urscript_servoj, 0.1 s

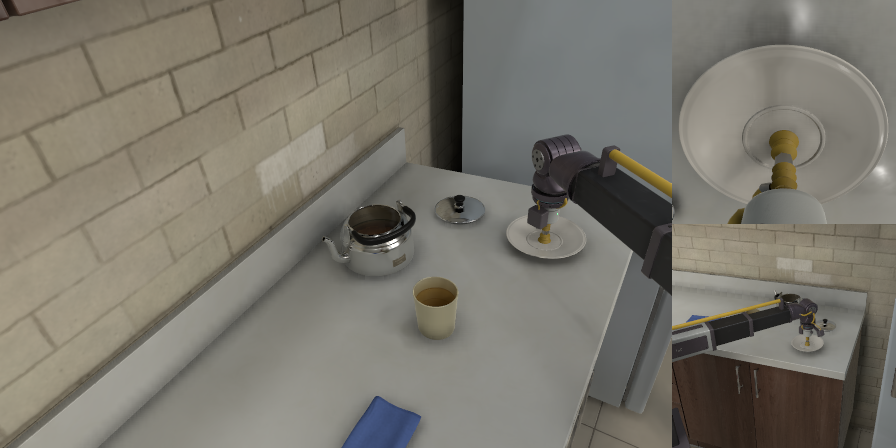R joints 88 90 140 155 0 -91 -111, 76 -774 906, 0 0 -100, -39 92 0, 40. Torso joints 593. Camera 535 -63 1540, -5 -82 -57, -98 16 -14
servoj([1.5381, 1.5786, 0.140, 0.155, 0.0020, -1.5800, -1.9355])
rq_move(0)
set_torso([0.593])

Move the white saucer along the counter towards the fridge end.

servoj([1.5337, 1.5989, 0.142, 0.158, 0.0020, -1.6002, -1.9355])
